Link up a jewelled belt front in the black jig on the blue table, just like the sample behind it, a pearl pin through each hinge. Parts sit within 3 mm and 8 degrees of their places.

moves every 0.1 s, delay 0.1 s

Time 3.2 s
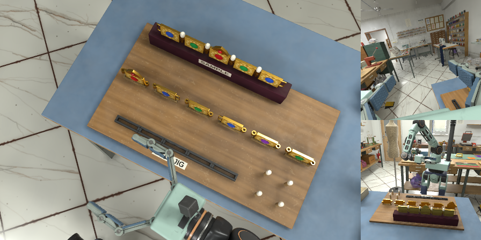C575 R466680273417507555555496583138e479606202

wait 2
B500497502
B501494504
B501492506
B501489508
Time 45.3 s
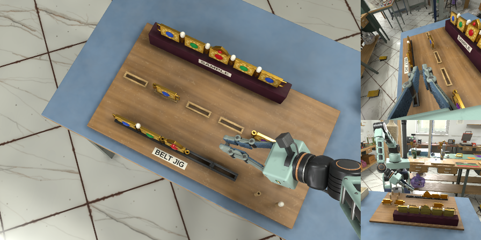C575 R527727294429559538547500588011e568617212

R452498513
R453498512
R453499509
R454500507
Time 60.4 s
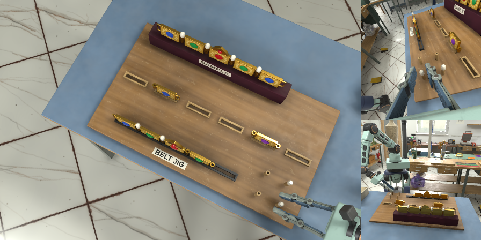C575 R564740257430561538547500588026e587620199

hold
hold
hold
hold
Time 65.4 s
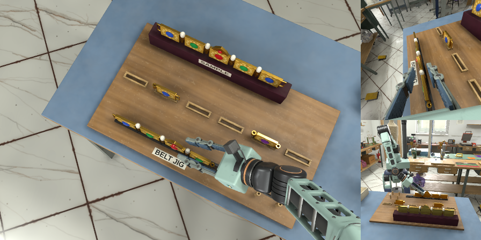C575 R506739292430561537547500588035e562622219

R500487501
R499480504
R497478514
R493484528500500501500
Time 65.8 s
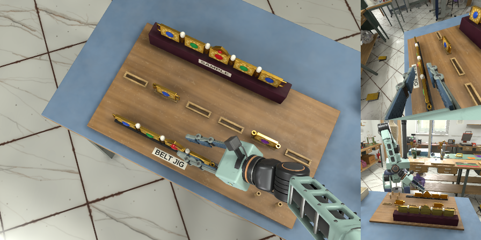C575 R505732294430561538547500588035e560618217

R490491540500500502500
R490497546501500502500
R489499548502500502500
R489502549501501502500
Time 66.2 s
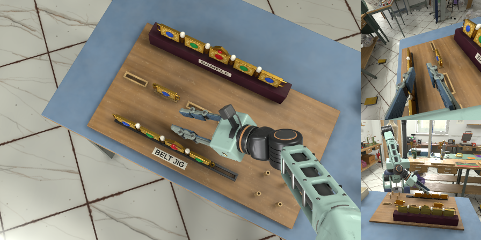C575 R501728312428559537547500589035e555623222

R490504544501501502500
R492506538
R495507527
R497508515501501501500
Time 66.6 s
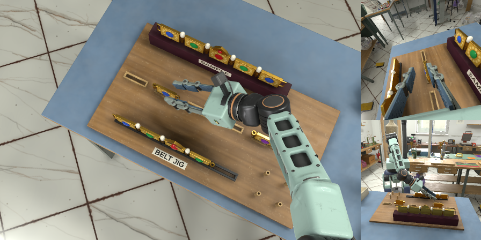C575 R497730330427557538546501589035e549637231

R499506506
R500503502
hold
hold
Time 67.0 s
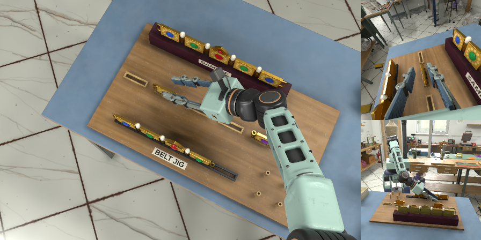C575 R497732332427557538547500588035e548642233

R501505500500500500495
R500512500500500500491
R500519500
R500523500
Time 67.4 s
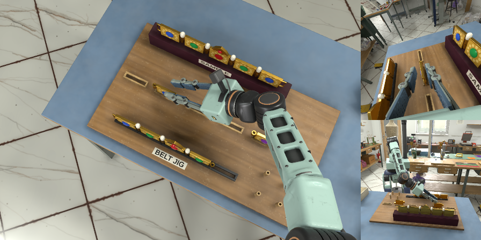C575 R497736332427557538547500588026e548644234

R501520500
R500513500
R500506500
hold
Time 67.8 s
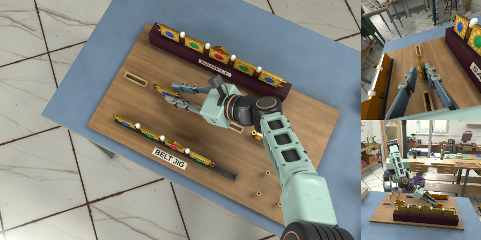C575 R497743332427557538547500588026e549650236

hold
R500500500500500500474
hold
hold
hold
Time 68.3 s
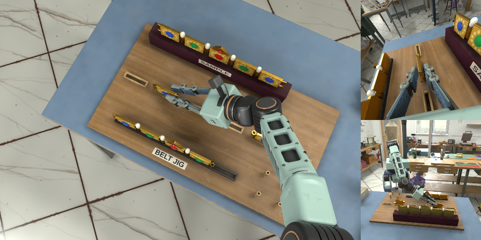C575 R497744332427557539547500588014e549650236

hold
hold
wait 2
R500495500
R501489499
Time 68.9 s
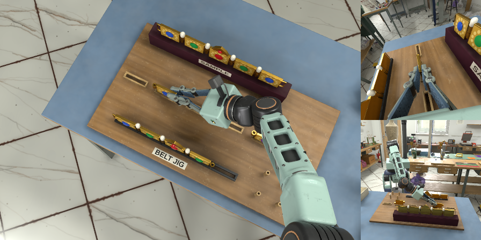C575 R497744332427557539547500588007e549650236

R505485494
R511485488
R520487478
R527490469
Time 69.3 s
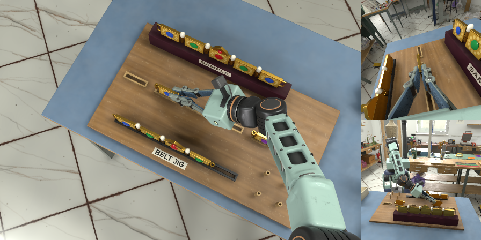C575 R499738330427557539547500588007e551644233

R532492463
R534494460
R533495459500499500500
R532496459
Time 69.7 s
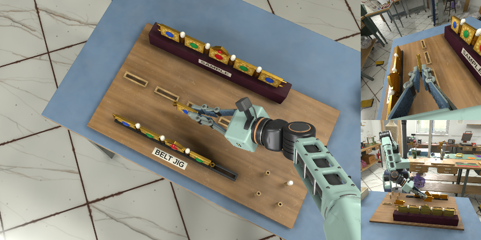C575 R513735314428556539548500588007e562632225

R533496458
R533497457
R531499457
R528500457
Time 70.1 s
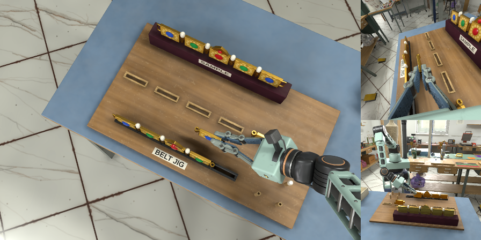C575 R527733295428557540548499588007e571623215

R522501461
R515503468
R508506478
R503507490
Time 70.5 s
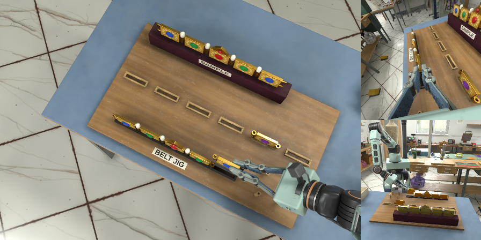C575 R536733278427557539547500588007e577618207

R501505497
hold
R500500500
hold
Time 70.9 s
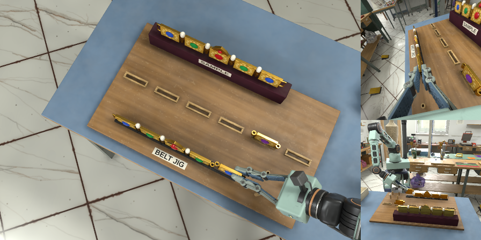C575 R537735275427557539547500588007e578619206

R499501500
R498504501
R496507502
R496510503
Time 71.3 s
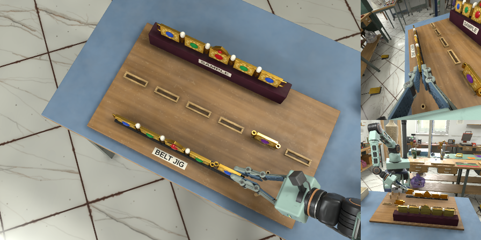C575 R536737276427557539547500588007e578619207

R496512503
R497512502
R499510500
R500508500
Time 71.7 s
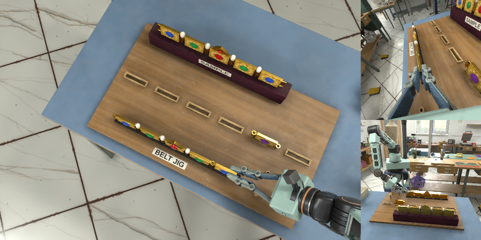C575 R535741277427556539547500588007e579623209

R500508500
R500504500
hold
hold
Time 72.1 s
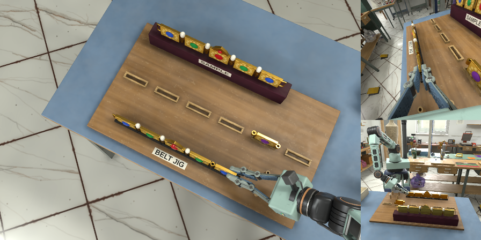C575 R535744277427557539547500588007e580625210

R500501500500500500528
hold
hold
hold
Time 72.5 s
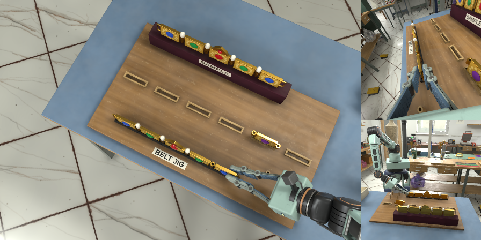C575 R535744277427557539547500588018e580626210

hold
hold
R500498500
R500494500
